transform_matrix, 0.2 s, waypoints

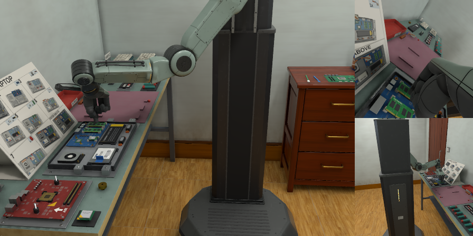R 222 -574 47, 1 0 -100, -100 -1 -1, 0, tips 27 53 96, 23 58 149, 8 52 90, -13 48 80. Base. Camera 1442 -106 618, -90 -11 -41, -11 99 -4
matrix: 0.015 -1.000 0.005 0.222 -1.000 -0.015 -0.002 -0.574 0.002 -0.005 -1.000 0.047; gripper: 0.000; thumb: 0.027 0.053 0.096; index: 0.023 0.058 0.149; middle: 0.008 0.052 0.090; ring: -0.013 0.048 0.080
base: 0.000 0.000 0.000

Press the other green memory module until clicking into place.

matrix: 0.014 -1.000 0.003 0.221 -1.000 -0.014 -0.003 -0.574 0.003 -0.003 -1.000 0.035; thumb: 0.028 0.054 0.096; middle: 0.008 0.053 0.090
